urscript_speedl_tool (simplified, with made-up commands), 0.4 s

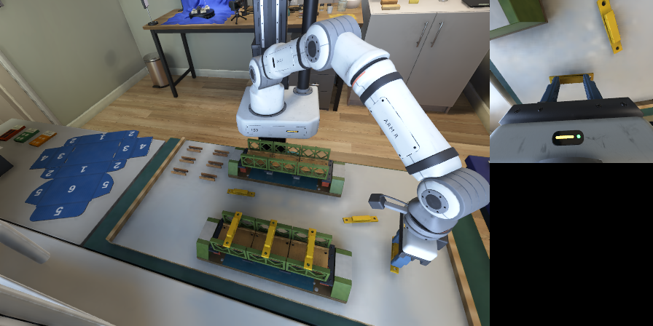R 301 550 218, 0 100 0, 44 0 90, 46. Camera 599, -7 72 70, 100 10 0

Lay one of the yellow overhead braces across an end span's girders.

speedl(in_tool([0.137, 0.099, -0.128, -0.01, -0.01, -0.10]), a=5)
rq_move(168)
